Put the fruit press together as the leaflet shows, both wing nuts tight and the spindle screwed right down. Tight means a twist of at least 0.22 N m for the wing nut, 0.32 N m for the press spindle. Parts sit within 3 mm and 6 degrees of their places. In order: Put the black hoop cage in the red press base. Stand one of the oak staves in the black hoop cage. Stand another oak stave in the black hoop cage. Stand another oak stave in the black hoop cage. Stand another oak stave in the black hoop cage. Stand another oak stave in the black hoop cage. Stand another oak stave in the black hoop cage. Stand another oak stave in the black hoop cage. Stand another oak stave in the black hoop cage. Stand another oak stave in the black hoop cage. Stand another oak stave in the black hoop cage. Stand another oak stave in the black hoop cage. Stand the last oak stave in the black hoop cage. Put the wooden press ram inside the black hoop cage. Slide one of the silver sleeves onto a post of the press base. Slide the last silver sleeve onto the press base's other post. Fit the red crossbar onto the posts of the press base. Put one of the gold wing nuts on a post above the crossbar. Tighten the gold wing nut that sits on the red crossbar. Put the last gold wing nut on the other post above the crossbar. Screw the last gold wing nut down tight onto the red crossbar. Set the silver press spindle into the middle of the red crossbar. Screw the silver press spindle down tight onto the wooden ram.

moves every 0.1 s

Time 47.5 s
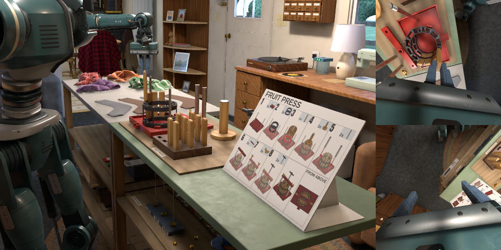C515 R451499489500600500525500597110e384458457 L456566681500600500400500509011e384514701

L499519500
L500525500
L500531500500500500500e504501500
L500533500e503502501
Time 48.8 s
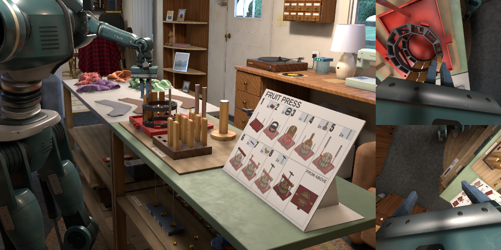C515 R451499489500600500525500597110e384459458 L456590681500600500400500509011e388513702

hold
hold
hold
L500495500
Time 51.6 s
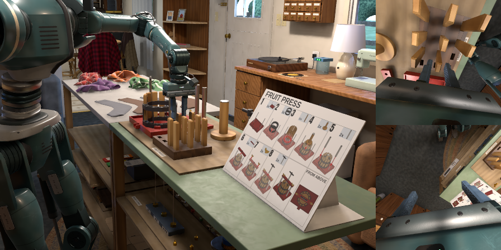C515 R451499489500600500525500597110e384459458 L494595620500600500409500458029e456514679

hold
hold
hold
hold
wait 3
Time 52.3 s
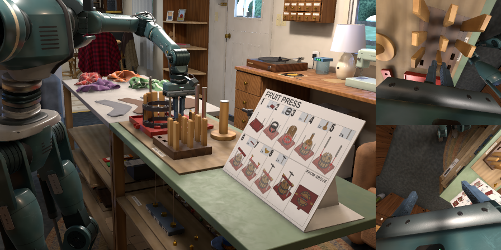C515 R451499489500600500525500597110e384459458 L494595620500600500409500458011e456514679

L500491500
L500480501
L500465502500498500500
L500455505501495500500
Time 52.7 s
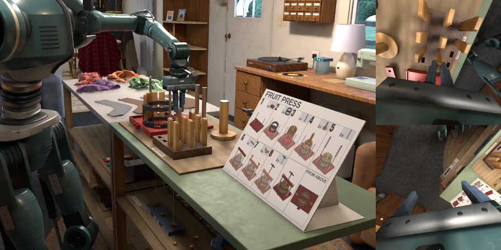C515 R451499489500600500525500597110e384459458 L494587620500600500410500457011e455512681

L501455518501493500500
L502462533500491500500
L501472545500491500500
L500481550500491500500
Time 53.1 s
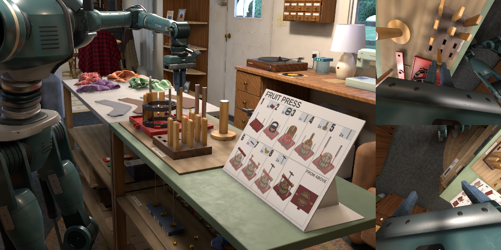C515 R451499489500600500525500597110e384459458 L494571632501600500416501446011e445508689

L498485552501491500500
L496485553501491500500
L494485553501491500500
L492485553500491500500
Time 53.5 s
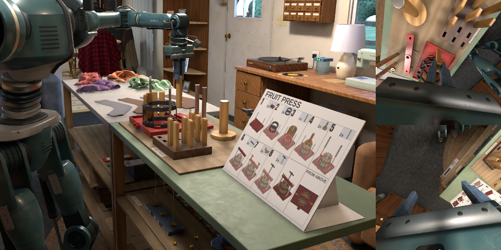C515 R451499489500600500525500597110e384459458 L493564654501600500423501436011e431510697

L490485552500491500500
L488484551501491500500
L486485550501491500500
Re499500500 L484486550501491500500e474509505
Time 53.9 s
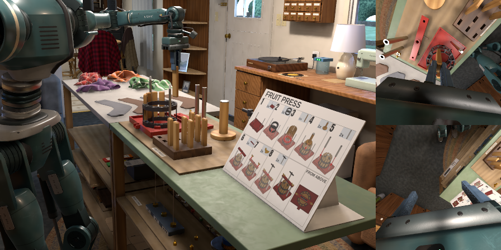C515 R451499489500600500525500597110e384459458 L488558676501600500432501426011e418511701

L484492547500491500500
L485499540500492500500
L490511526501494501500
L496519512501496500500
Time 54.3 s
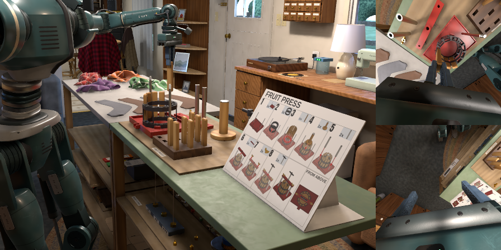C515 R451499489500600500525500597110e384459458 L482558692500600500441500419011e409514702

L499518503
L500511500500499500500
L500504500
L500501500
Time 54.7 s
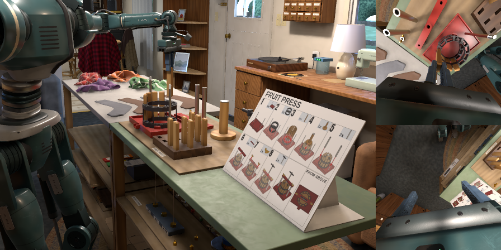C515 R451499489500600500525500597110e384459458 L482563693500600501443501418011e408514702

hold
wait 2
L499505499
L498511499
L498517499499500501500
